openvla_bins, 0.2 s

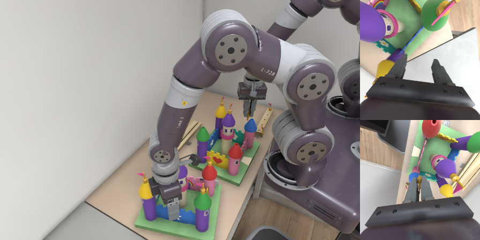R 265 -29 971, 3 80 60, -100 0 6, 12. L -29 241 711, 4 81 59, 34 54 -77, 64. Base. Camera 784, -3 -81 -59

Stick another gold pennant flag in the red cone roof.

109 148 100 130 147 143 0 128 128 128 128 128 128 175 128 128 128
